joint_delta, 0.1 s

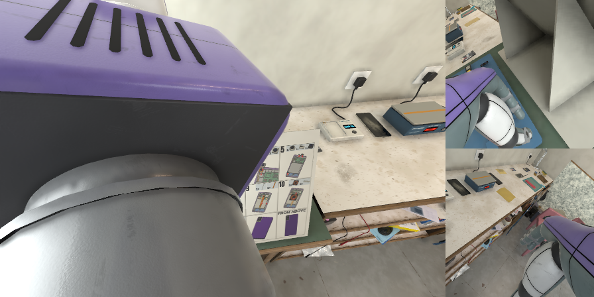R joints 123 25 -68 125 -97 111 -84, 355 -11 1266, 0 0 -100, 100 0 0, 96, tips 15 -12 123, 21 106 124, 4 106 125, -13 107 122. L joints -2 117 -95 118 63 54 2, 32 428 931, -10 -15 -98, -93 36 3, 7, tips 15 -30 124, 16 -61 125, 6 -44 74, -10 -40 66. Torso joints 508. Base. Head 70 50. Camera 65 73 1399, 22 61 -76, 94 -34 0

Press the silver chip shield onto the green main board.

L490513561487458475554499t500499500i500501499m500500500r500499499 B500500500
